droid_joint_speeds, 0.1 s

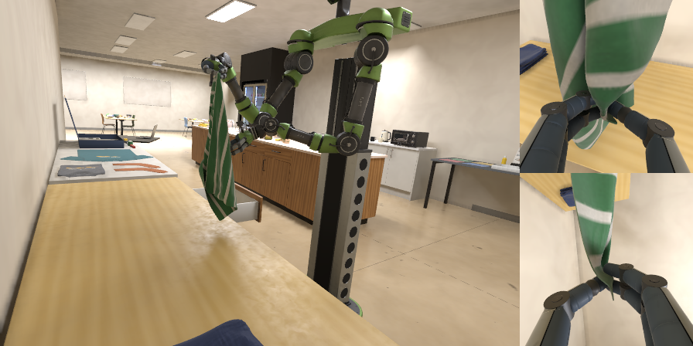R joints 6 27 118 43 -79 -126, 620 -69 1445, 17 93 -33, -98 18 0, 0, tips 0 -2 141, 12 5 145, -12 5 145. L joints -44 1 103 -19 -39 127, 562 -74 1135, 85 20 -48, 20 -98 -5, 0, tips 0 7 142, 12 -8 144, -12 -9 144. Torso joints 835. Base. Camera 1131 1012 1309, -56 -81 -21, -83 55 7

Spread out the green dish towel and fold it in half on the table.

[-0.08, -0.22, 0.36, -0.59, 0.06, 0.35, 1.00, 0.000, 0.000, 0.000, 0.000, 0.000, 0.000, 0.000, 0.000, 0.000, 0.12, -0.16, 0.18, 0.49, -0.04, -0.70, 1.00, 0.000, 0.000, 0.000, 0.000, 0.000, 0.000, 0.000, 0.000, 0.000, 0.000, 0.000, 0.000, 0.00]
